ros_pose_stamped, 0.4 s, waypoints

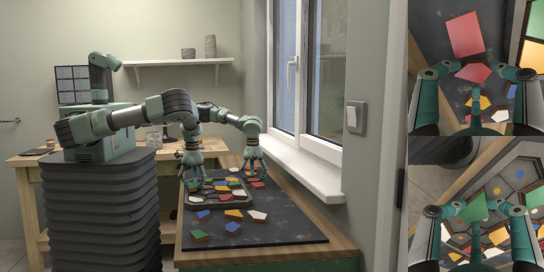R 383 69 61, 0 0 -100, 84 55 0, 44, tips 0 -29 147, 26 15 146, -27 15 146. L 621 252 43, 0 0 -100, -80 -61 0, 63, tips 0 40 147, 34 -20 147, -34 -20 147. Base. Camera 677 -1081 456, -20 97 -16, 98 20 -4
right_pose: {position: {x: 0.3826, y: 0.0692, z: 0.0609}, orientation: {x: 0.475, y: 0.880, z: -0.001, w: 0.001}}
right_gripper: {position: 0.0438}
right_thumb: {thumb_x: 0.0000, thumb_y: -0.0290, thumb_z: 0.1466}
right_index: {index_x: 0.0260, index_y: 0.0149, index_z: 0.1461}
right_middle: {middle_x: -0.0267, middle_y: 0.0152, middle_z: 0.1463}
left_pose: {position: {x: 0.6212, y: 0.2525, z: 0.0425}, orientation: {x: -0.896, y: 0.444, z: -0.001, w: 0.000}}
left_gripper: {position: 0.0632}
left_thumb: {thumb_x: 0.0000, thumb_y: 0.0398, thumb_z: 0.1465}
left_index: {index_x: 0.0344, index_y: -0.0199, index_z: 0.1466}
left_middle: {middle_x: -0.0339, middle_y: -0.0197, middle_z: 0.1469}
base: {forward: 0.0000, left: 0.0000, turn_left: 0.000}

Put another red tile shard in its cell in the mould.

right_pose: {position: {x: 0.3829, y: 0.0693, z: 0.0551}, orientation: {x: 0.473, y: 0.881, z: -0.001, w: 0.001}}
right_gripper: {position: 0.0292}
right_thumb: {thumb_x: 0.0000, thumb_y: -0.0182, thumb_z: 0.1431}
right_index: {index_x: 0.0142, index_y: 0.0074, index_z: 0.1420}
right_middle: {middle_x: -0.0143, middle_y: 0.0059, middle_z: 0.1413}
left_pose: {position: {x: 0.6218, y: 0.2524, z: 0.0340}, orientation: {x: -0.896, y: 0.443, z: -0.003, w: 0.001}}
left_thumb: {thumb_x: 0.0000, thumb_y: 0.0399, thumb_z: 0.1465}
left_index: {index_x: 0.0345, index_y: -0.0201, index_z: 0.1466}
left_middle: {middle_x: -0.0339, middle_y: -0.0198, middle_z: 0.1468}
base: {forward: -0.0001, left: -0.0001, turn_left: 0.000}
